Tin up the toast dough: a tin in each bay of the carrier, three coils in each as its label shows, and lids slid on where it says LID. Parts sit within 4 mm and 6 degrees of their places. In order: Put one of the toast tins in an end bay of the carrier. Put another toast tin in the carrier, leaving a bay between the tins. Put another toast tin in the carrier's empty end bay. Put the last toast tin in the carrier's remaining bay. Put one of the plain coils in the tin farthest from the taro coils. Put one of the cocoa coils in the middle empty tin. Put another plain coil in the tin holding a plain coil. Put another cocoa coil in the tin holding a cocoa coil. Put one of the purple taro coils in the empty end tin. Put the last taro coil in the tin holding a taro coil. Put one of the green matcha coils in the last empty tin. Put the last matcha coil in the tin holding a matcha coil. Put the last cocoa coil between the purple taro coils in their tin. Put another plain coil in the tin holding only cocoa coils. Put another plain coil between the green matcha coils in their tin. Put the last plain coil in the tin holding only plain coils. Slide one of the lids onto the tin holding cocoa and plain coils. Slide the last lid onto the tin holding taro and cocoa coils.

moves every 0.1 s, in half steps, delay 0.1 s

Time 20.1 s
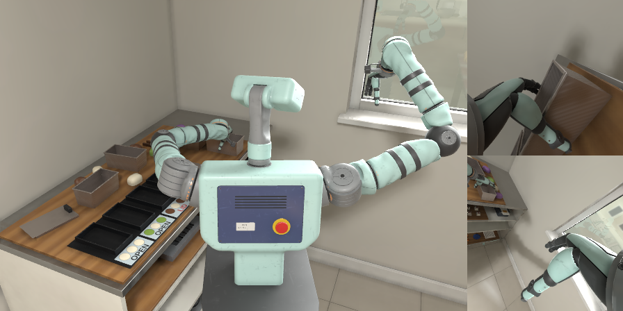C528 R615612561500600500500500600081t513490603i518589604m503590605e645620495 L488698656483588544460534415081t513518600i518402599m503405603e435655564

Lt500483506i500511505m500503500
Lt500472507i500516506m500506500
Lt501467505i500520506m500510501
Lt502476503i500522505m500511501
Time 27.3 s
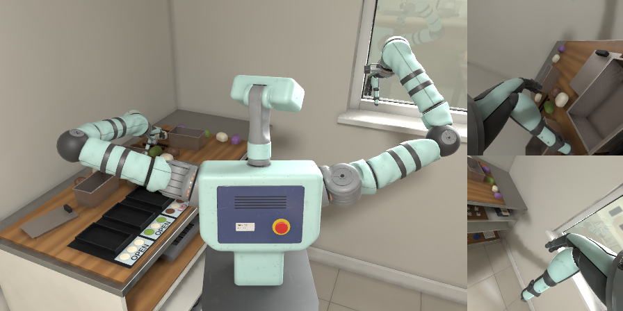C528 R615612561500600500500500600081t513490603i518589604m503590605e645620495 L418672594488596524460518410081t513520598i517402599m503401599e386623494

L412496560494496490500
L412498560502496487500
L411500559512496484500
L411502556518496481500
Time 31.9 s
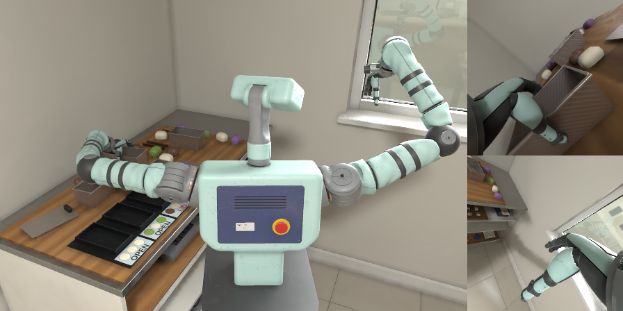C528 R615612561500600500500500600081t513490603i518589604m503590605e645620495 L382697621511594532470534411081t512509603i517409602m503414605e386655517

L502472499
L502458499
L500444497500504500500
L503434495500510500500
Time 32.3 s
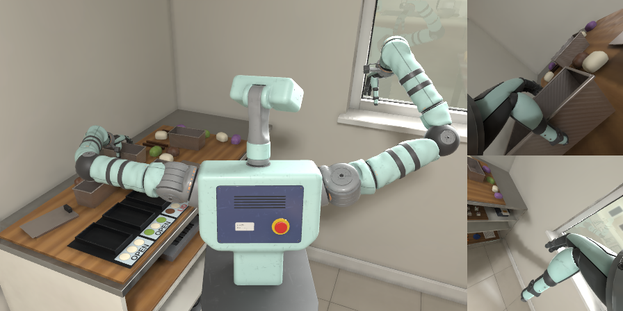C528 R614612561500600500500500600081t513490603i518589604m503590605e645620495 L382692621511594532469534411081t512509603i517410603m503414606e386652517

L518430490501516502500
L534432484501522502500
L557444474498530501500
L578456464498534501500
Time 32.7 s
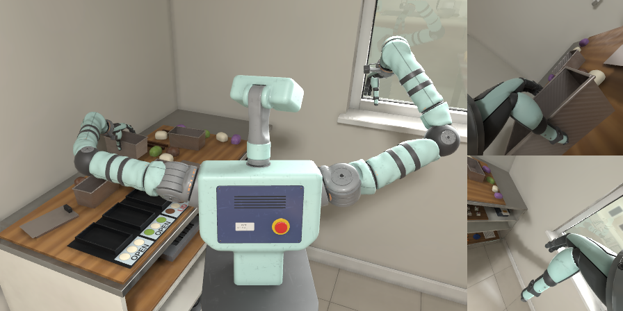C528 R614612561500600500500500600081t513490603i518589604m503590605e645620495 L387678619515594530457534416081t512509603i518409603m503414606e386648517

L588466461498536501500e496500490
L592476460498538501500e498510494
L595482460498538501500
L596486459498536501500
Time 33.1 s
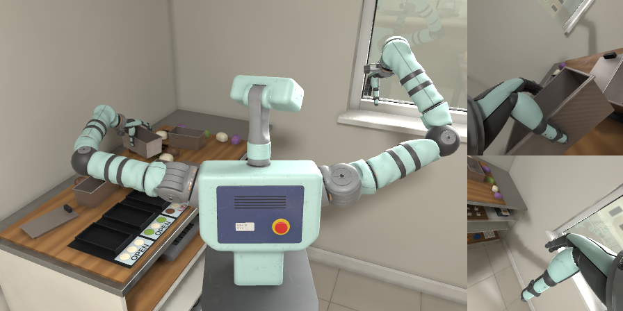C528 R614612561500600500500500600081t513490603i518589604m503590605e645620495 L406672611520595525435532431081t512508603i518409603m503413606e385646514

L598488457500536500500
L598490457500536500500
L598494457498538501500t499482502i500519504m500511501
L598496457498536501500
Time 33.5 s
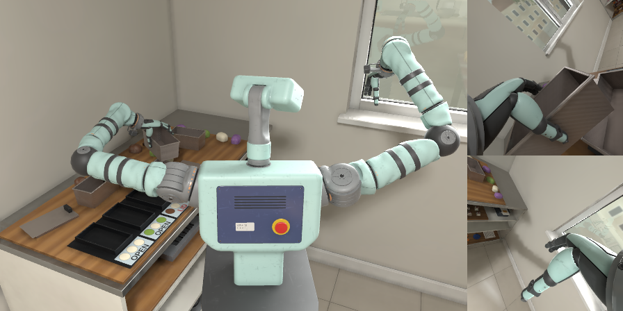C528 R614612561500600500500500600081t513490603i518589604m503590605e644620495 L428670602524595518418530451081t512508604i518408602m503413605e385646513

L599496459500536500500
L599496459500536500500e511514531
L598496457500536500500
L598498457501536502500
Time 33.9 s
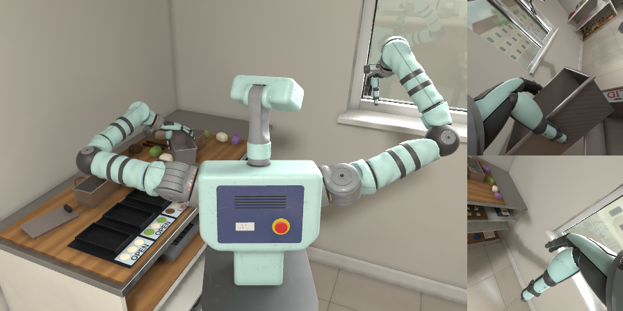C528 R614612561500600500500500600081t513490603i518589604m503590605e645620495 L449670593526596511408528474081t512508603i518408603m503413606e386648518

L599500456501536502500
L601498457500536500500
L599500459498536501500
L596502459500536500500
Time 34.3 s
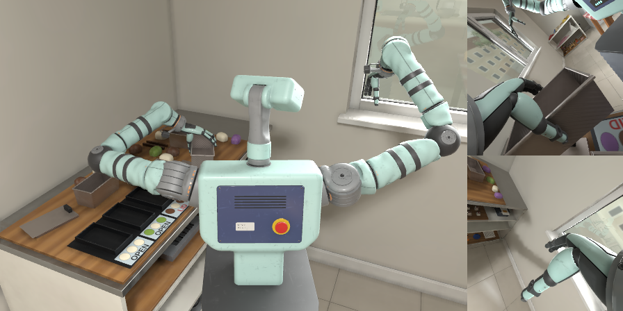C528 R614612561500600500500500600081t513490603i518589604m503590605e645620495 L471671584527596504404527500081t512508603i518408603m503413606e391653529

L589502459501532502500
L578504464501528502500
L557506474502522499500
L537508481502516499500
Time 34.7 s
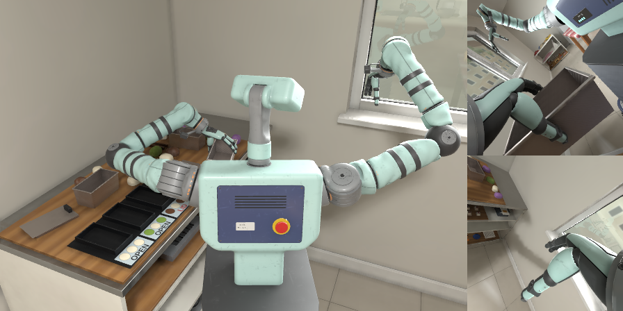C528 R615612561500600500500500600081t513490603i518589604m503590605e645620495 L489672576526597499406525523081t512508603i518408603m503413606e401657541

L518504490
L502500496500502500500t499483502m501511501
hold
hold
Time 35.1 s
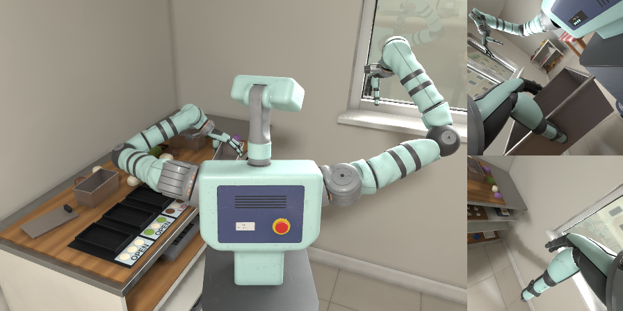C528 R615612561500600500500500600081t513490603i518589604m503590605e645620495 L493674574525597498407525528081t512508603i518408603m504413606e404659545

L500496497
hold
B500500502
B500499506
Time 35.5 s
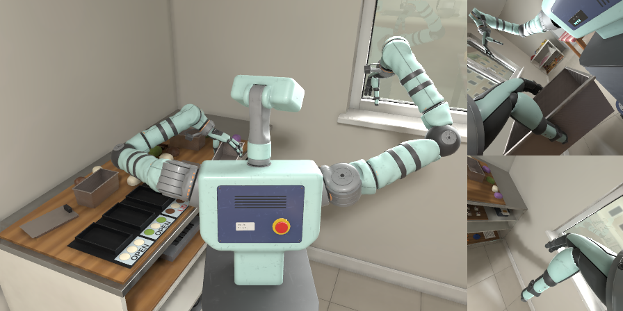C528 R615612561500600500500500600081t513490603i518589604m503590605e645620495 L493674574526597498407525528081t512508603i518408603m504413606e404659545

B500499513
L499496498 B500498521
B500497529
Lt500484502m500512501 B500496535
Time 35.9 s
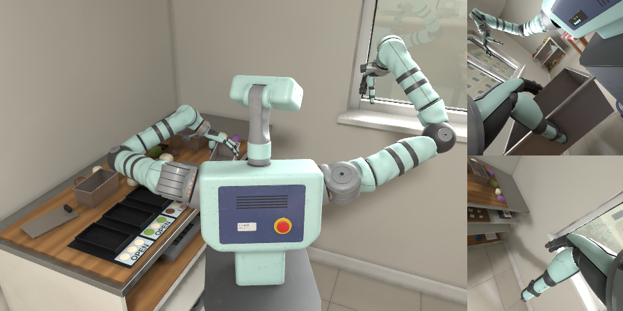C528 R611612566500600500495500600081t513490603i518589604m503590605e644620500 L488674573526597499406525523081t512508603i518408603m504413606e402659541

B500496541
B500495547
B500494554
B500494559
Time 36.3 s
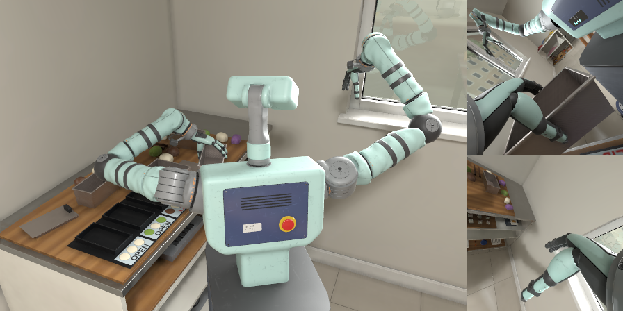C528 R599612578500600500482500598081t513490603i518589604m503590605e641620515 L477674569526597502404525510081t512508603i518409603m504413606e396659526

B500494564
B500493568
B499492572
B500492575
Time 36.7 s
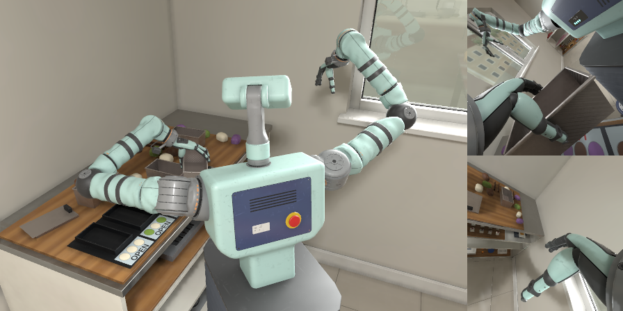C528 R579612593500600500462500593081t513490603i518589604m503590605e633620539 L461674559525597508404525491081t512508603i518409603m504413606e390659501

B500492577
B500492579
Lt501485502 B500492581
B500492582
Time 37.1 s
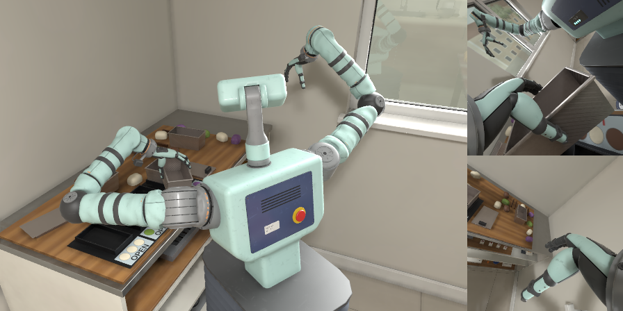C528 R551612604500600500441500581081t513490603i518589604m503590605e617620565 L445674543522597513409525468081t512508603i518409603m504413606e390659471

B500491582
B500491582
B500492580
B500492579
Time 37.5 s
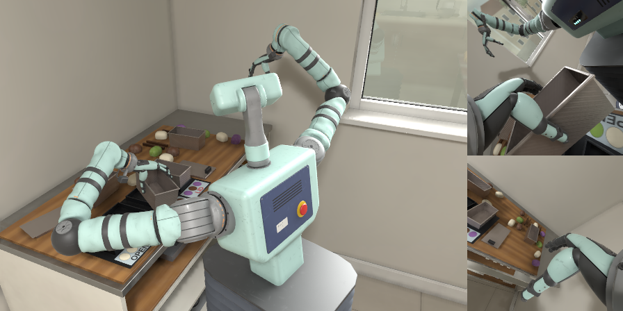C528 R520612609500600500422500563081t513490603i518589604m503590605e594620588 L433674523518597518420525446081t513508603i518409603m504413606e398659439

B500492576
B500492573
B500493569
B500493566
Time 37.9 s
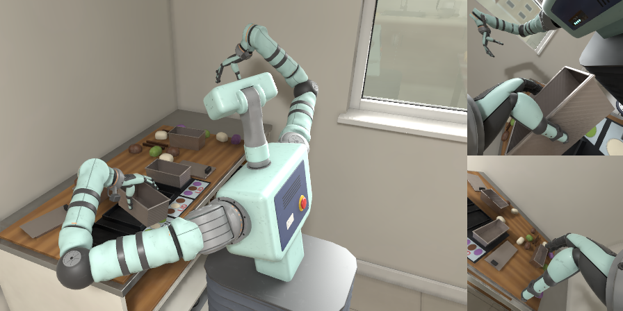C528 R491612606500600500410500544081t513490603i518589604m503590605e568620603 L426674502513597522435525429081t513508603i518409603m504413606e412659412

B500494561
Lt498485501i499520504 B500494556
B500495550
B500495544
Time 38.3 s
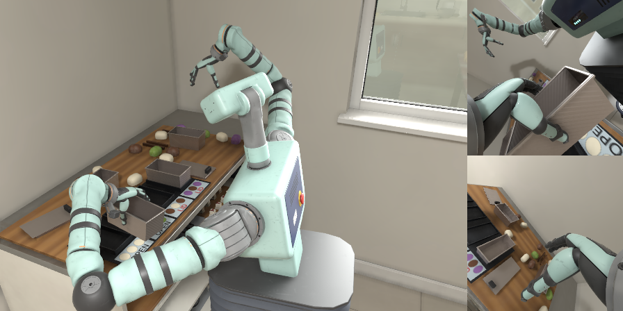C528 R470612599500600500404500526081t513490603i518589604m503590605e544620610 L425674485509597524449525418081t513508604i518409603m504413606e428659394

B500496538
B500497531
B500498524
B500498518
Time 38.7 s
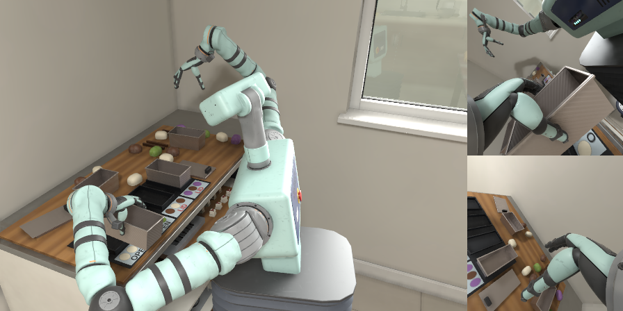C528 R457612593500600500401500516081t513490603i518589604m503590605e529620612 L425674475506597525458525413081t513507604i518408602m504413606e440659384

B500499510
hold
hold
hold
L496496517
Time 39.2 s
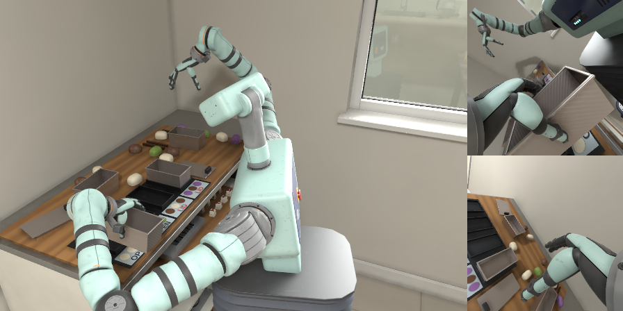C528 R455612592500600500401500513081t513490603i518589604m503590605e524620613 L426674473506597525460525412081t513507604i518408602m504413606e443659381

L487496537
L480498557499502498500
L475498572
L473498582502502499500
